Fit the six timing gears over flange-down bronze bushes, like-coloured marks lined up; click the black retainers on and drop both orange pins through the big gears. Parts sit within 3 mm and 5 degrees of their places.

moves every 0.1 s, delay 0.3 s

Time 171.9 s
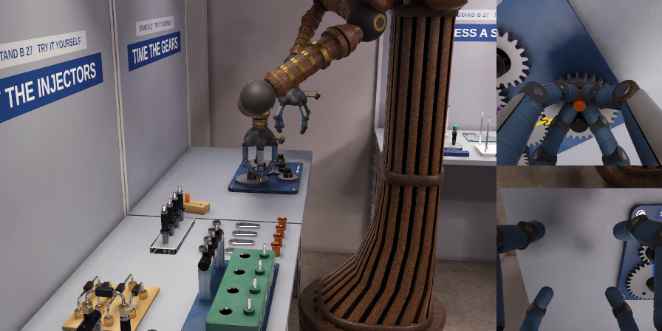C516 R546645895500600500420500440120t500430679i569500679m500570679r431500679e588508964 L508666792500600500503500400011t500516678i515500678m500485678r485500678e505575690

hold
Lm500509495
L501499499t500495497i493500496m500507496r505500497
L501500499t500498499i498500499m500502499r502500499
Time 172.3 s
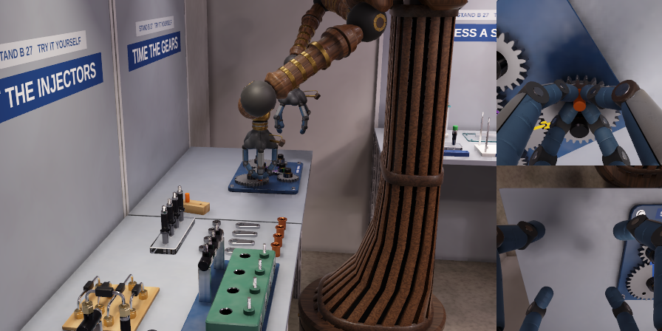C516 R546645895500600500420500440120t500430679i569500679m500570679r431500679e588508964 L508668792500600500503500400011t500516678i515500678m500485678r485500678e506576690

Lt500501500i501500500m500499500r499500500
Lt500501500i501500500m500499500r499500500
L501497499t500502500i502500500m500498500r498500500
L501491499t500502500i502500500m500498500r498500500
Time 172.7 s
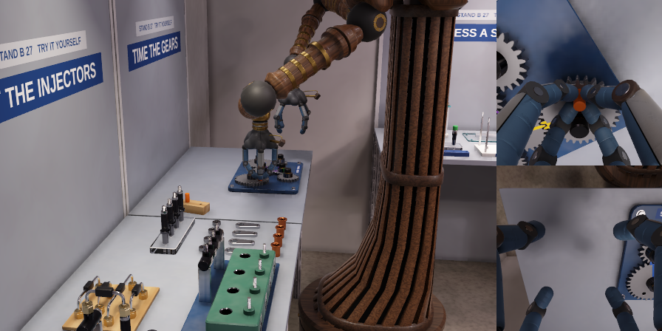C516 R546645895500600500420500440120t500430679i569500679m500570679r431500679e588508964 L508668792500600500503500400012t500516678i516500678m499485678r484500678e506576690

L500482498t500506500i506500500m500493500r494500500e495490499
L498469496500498500500t500511500i512500500m500488500r489500500e493484496
L493459492500496500500t500516500i516500500m500483500r484500500
L477467479500493500500t500515500i516500500m501484500r484500500
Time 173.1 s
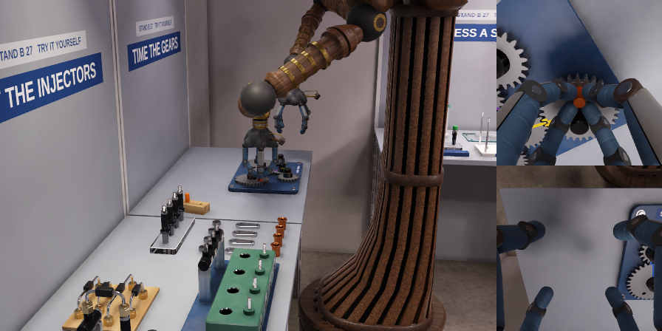C516 R546645895500600500420500440120t500430679i569500679m500570679r431500679e588508964 L508665792500600500503500400017t500519678i518500679m499483679r482500678e506575690

L462482466500490499500r489500501
R500499498 L454493459500488499500m500494501
L453498458500488500500
L453500458500488501500e513488475
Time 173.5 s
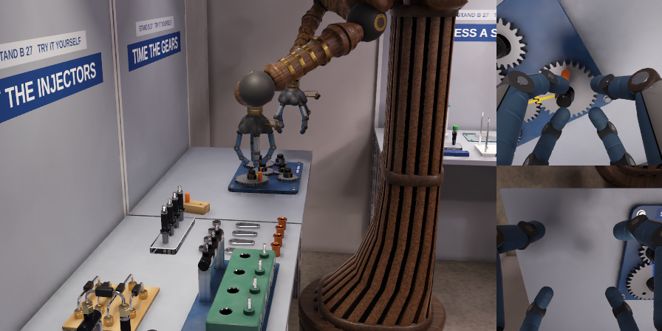C516 R546645895500600500420500440120t500430679i569500679m500570679r431500679e588508964 L501651786500600500511500401050t500535678i534500678m500466678r466500678e504567684

L454500458500488501500e511488479
L454499458500488500500
L454499458500488500500
L454500458499488501500
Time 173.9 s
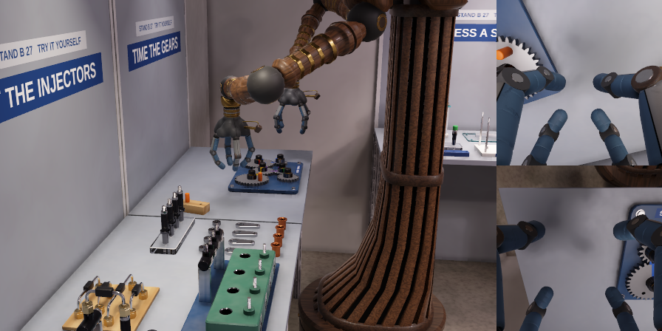C516 R546645895500600500420500440120t500430679i569500679m500570679r431500679e588508964 L480650767500600500529500404056t500538678i538500678m500462679r463500679e511562671

L454500459499488501500e502494494
L458499462500489501500e500494497
L463498467500489501500e499496499
L474499475500491501500
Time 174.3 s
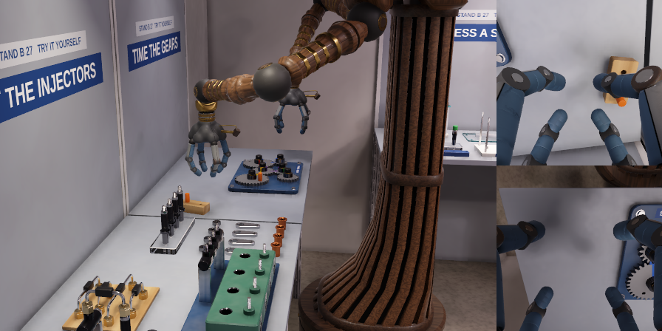C516 R546645895500600500420500440120t500430679i569500679m500570679r431500679e588508964 L459650749501600500546499411056t500538678i538500678m500462679r463500679e515559664

L484499485499495501500
L493499493499498501500
hold
hold
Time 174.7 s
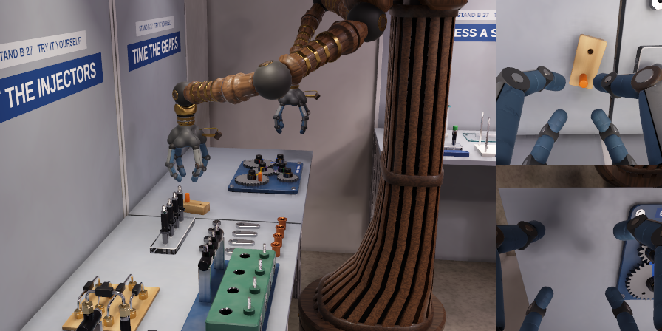C516 R546645895500600500420500440120t500430679i569500679m500570679r431500679e588508964 L444650736501600501559500419056t500538678i538500678m500462679r463500679e515558663

hold
L501510500t500498501i498500501m500503500r503500500
L502522500t500492501i493500501m500509500r508500500
L502531500t500488500i489500500m500513500r512500500
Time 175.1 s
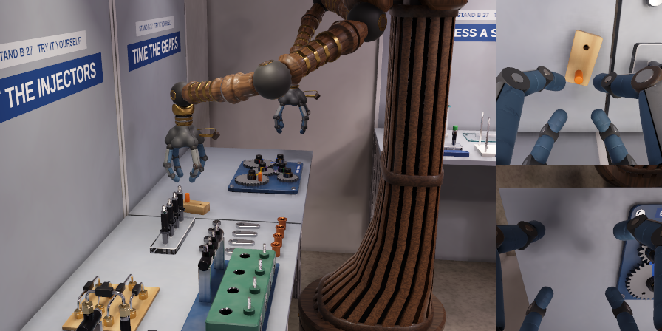C516 R546645895500600500420500440120t500430679i569500679m500570679r431500679e588508964 L443650735500600500559500420056t500538678i538500678m500462679r463500679e515557663

L501534500500499501500t500487500i487500500m500513500r512500500e500517510
L501529500t500487499i486500499m500513499r513500499e499513509
L502520500t500489500i487500500r512500500
L501509500t500494500i494500500m500506500r506500500
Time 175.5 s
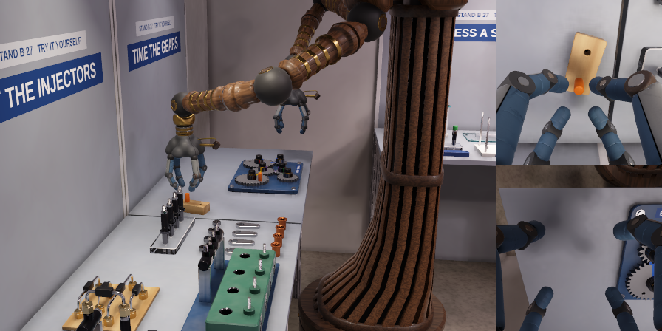C516 R546645895500600500420500440120t500430679i569500679m500570679r431500679e588508964 L443661735501600500560499420038t500529679i530500679m500471680r471500679e516562665

Lt500498500i497500500m500503500
Lt500494497i491500495m500509496r508500495
Lt500498500i498500500m500503500r502500500
Lt500496498i494500497m500505497r506500497
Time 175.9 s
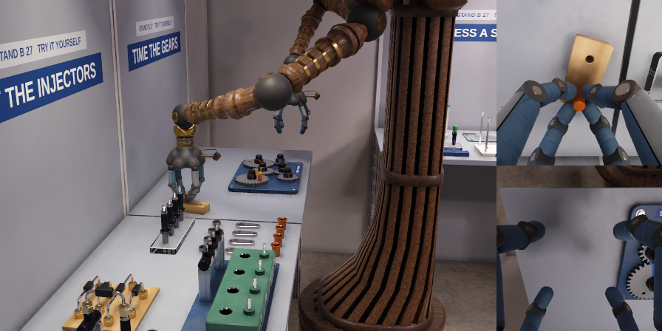C516 R546645895500600500420500440120t500430679i569500679m500570679r431500679e588508964 L443668736500600500560500420017t500517679i518500680m500481679r482500679e516566667

Lt500493497i490500495m500510495r510500495
L501498499t500492495i488500493m500512493r512500493
L501492499t500494497i491500495m500509495r509500495
L501483500t500495497m500508496r508500496
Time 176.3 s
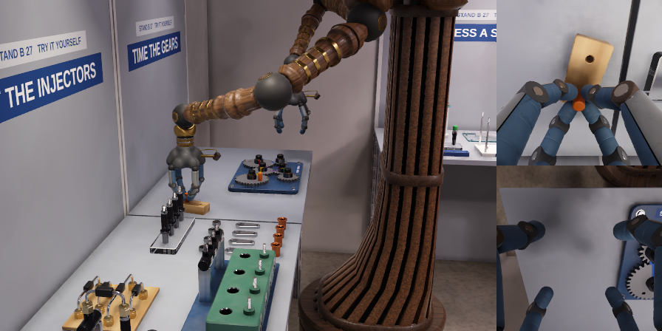C516 R546645895500600500420500440120t500430679i569500679m500570679r431500679e588508964 L443668736500600500560500420013t500516679i516500679m500484679r484500679e516566667

L502467502500501500500
L504457508500502500500e494479495
L512464525500503500500e489483503
L521478544500504499500e485494514
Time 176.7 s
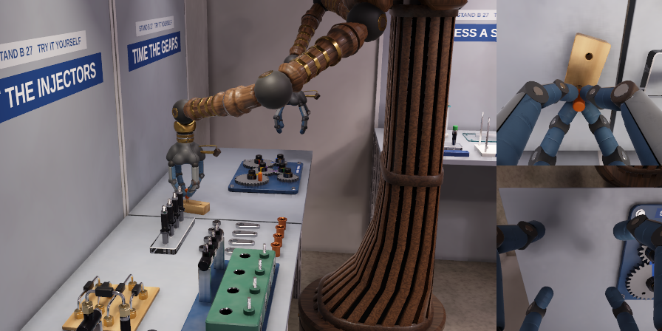C516 R546645895500600500420500440120t500430679i569500679m500570679r431500679e588508964 L443663736500600500560500420011t500515678i516500678m500484678r485500678e516565666

R501500500 L525490555500504499500e482503523
L526497558500504500500e481506528
L527500558500504500500e481508531
L528499557501504499500e481508533
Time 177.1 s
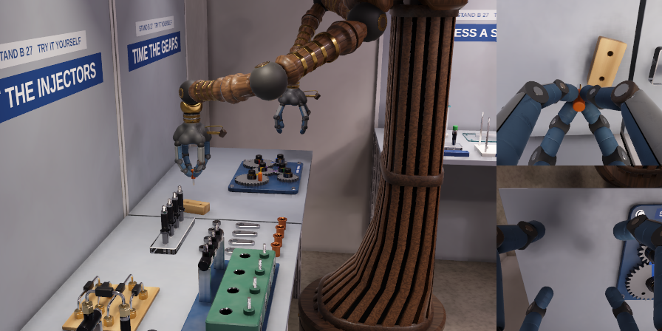C516 R546645895500600500420500440120t500430679i569500679m500570679r431500679e588508964 L450650749500600500556500417012t500515678i516500678m500484678r485500678e513559667

L527499556501504500500e481508536
L526500556501505500500e482509539
L527500557501505500500e483509543
L527499557500504500500e484508545
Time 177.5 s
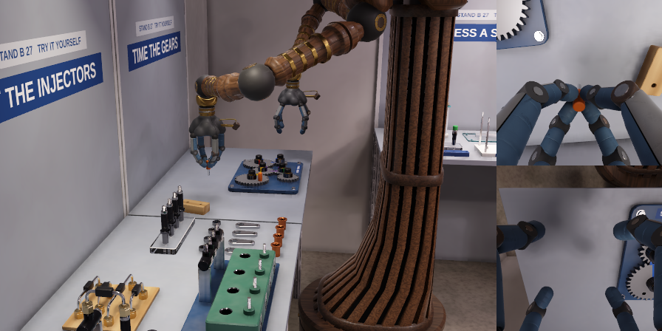C516 R546646895500600500420500440120t500430679i569500679m500570679r431500679e588508964 L461650775500600500551500414012t500515678i516500678m500484678r485500678e504561679

L527499556500504500500e485507547
L527500556501504500500e487507549
L527499556501504500500e489506550
L527499556501505500500e491505553
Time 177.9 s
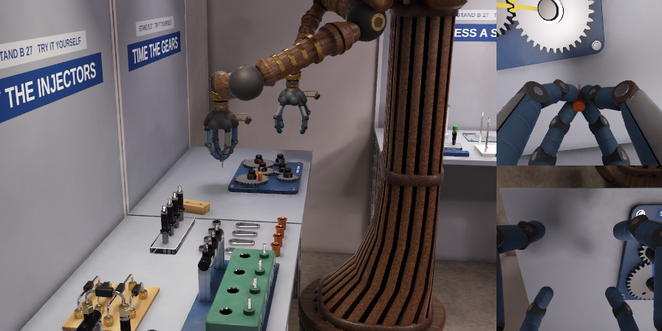C516 R546645895500600500420500440120t500430679i569500679m500570679r431500679e588508964 L472650801500600499545499411012t500515678i516500678m500484678r485500678e497565698

L527499556501505500500m501509495e494504554
L526499556501504500500e497503555
L527499555501504500500e500503556
L526501554501504500500e503503555
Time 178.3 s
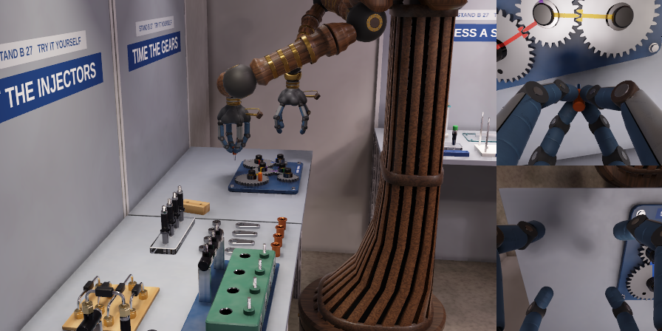C516 R546645895500600500420500440120t500430679i569500679m500570679r431500679e588508964 L484650826500600499539499408012t500515678i516500678m500484678r485500678e492567720

L522509546501504501500e507506549
L518517535501504501500e509507538
L510519518501503500500
L502517504501502500500
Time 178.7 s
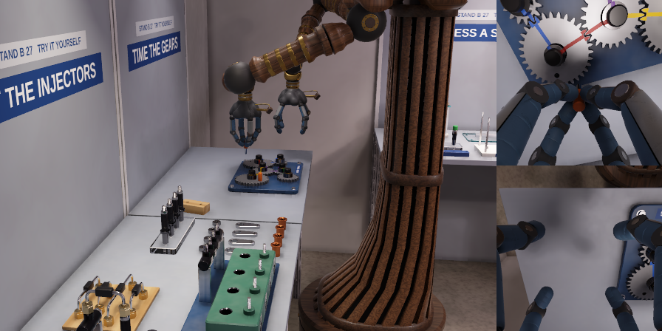C516 R546646895500600500420500440120t500430679i569500679m500570679r431500679e587509963 L495651851501600499533499406011t500515678i516500678m500484678r485500678e491568745

L500510498
hold
L500499498
hold
